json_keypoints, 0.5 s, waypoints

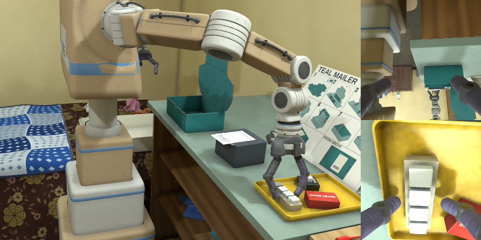R 367 -585 849, -1 -20 -98, 100 -2 -1, 47, tips 0 -32 146, 0 31 147. L 280 440 922, -1 -82 -57, 100 -2 0, 70, tips 0 44 146, 0 -43 147. Base. Camera -201 -1287 1336, 34 88 -34, 94 -34 5
{"right": {"points": [368.5, -560.6, 966.7, 333.9, -584.4, 849.4, 400.6, -585.9, 849.0], "thumb": [0.0, -32.0, 145.9], "index": [0.0, 31.3, 146.8]}, "left": {"points": [281.3, 538.3, 991.2, 324.7, 439.2, 922.4, 234.6, 440.7, 922.4], "thumb": [0.0, 43.6, 146.1], "index": [0.0, -43.0, 146.6]}, "base": [0.0, 0.0, 0.000]}

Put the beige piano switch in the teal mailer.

{"right": {"points": [367.9, -560.8, 958.6, 337.0, -584.7, 841.2, 397.4, -585.8, 841.1], "thumb": [0.0, -27.0, 145.9], "index": [0.0, 26.2, 146.7]}, "left": {"points": [280.8, 538.4, 991.1, 324.3, 439.2, 922.6, 234.5, 440.7, 922.3], "thumb": [0.0, 43.0, 146.1], "index": [0.0, -43.0, 146.4]}, "base": [0.1, 0.0, 0.000]}
